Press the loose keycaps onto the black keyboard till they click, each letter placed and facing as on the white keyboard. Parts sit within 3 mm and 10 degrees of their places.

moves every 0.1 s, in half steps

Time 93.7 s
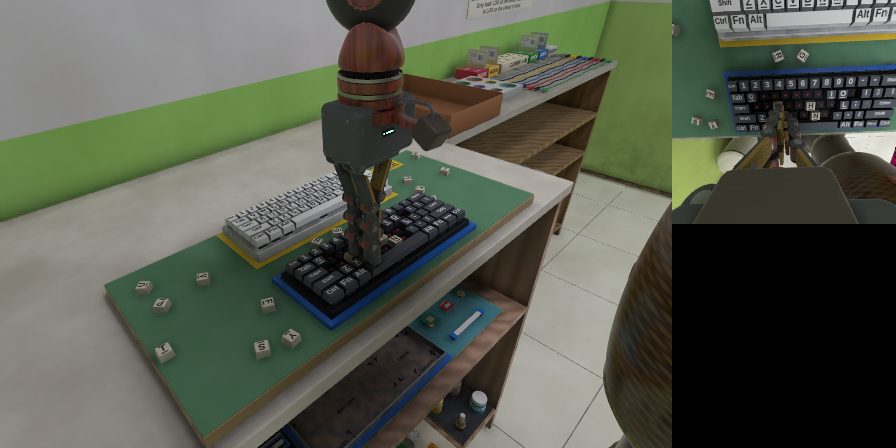C533 R505575353500600500574500567000e563418341

R501522498
R503530500
R503532500
hold
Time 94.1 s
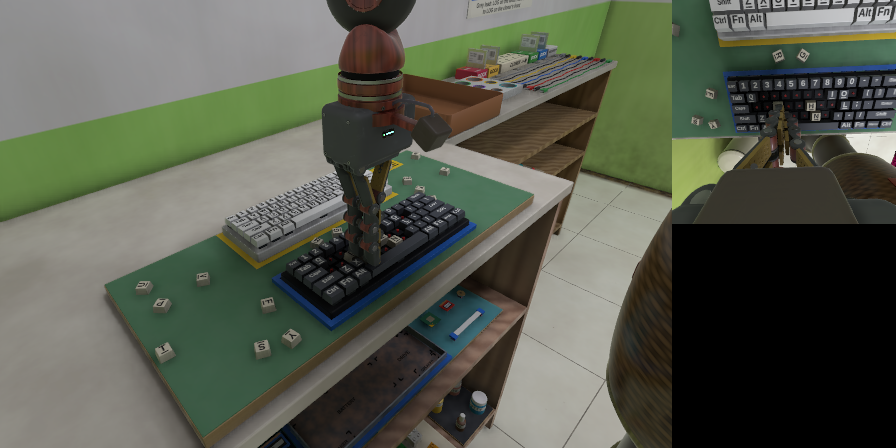C533 R505575353500600499574501567000e561419341

R503532500
hold
hold
R503524500503502500516
R503512500
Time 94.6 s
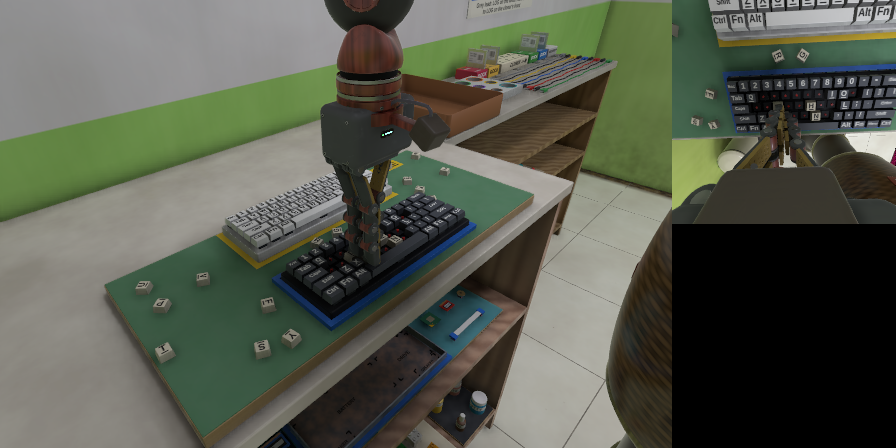C533 R505575353500600499574500567000e561419341

R501490498502498501500
R495466496502496501500
R479458494502490501500
R462468490502480501500
